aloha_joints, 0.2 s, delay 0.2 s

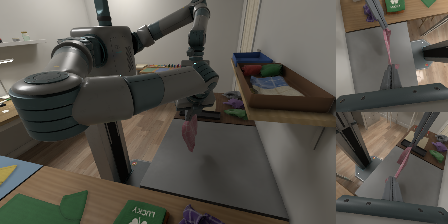R joints 82 57 -88 111 -63 70 -67, 494 -189 1043, -24 54 -81, 91 42 2, 1. L joints 115 18 -116 116 -74 54 -3, 492 -15 1076, -1 -18 -98, -100 4 1, 2. Torso joints 793. Camera 591 -769 1377, -27 85 -46, 96 28 -5
[2.002, 0.306, -2.025, 2.022, -1.295, 0.942, -0.053, 0.01, 1.428, 0.997, -1.528, 1.945, -1.105, 1.226, -1.178, 0.01, 0.793]

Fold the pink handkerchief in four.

[2.091, 0.157, -2.046, 1.920, -1.167, 1.164, -0.044, 0.02, 1.257, 1.028, -1.493, 1.926, -1.001, 0.994, -1.219, 0.01, 0.793]
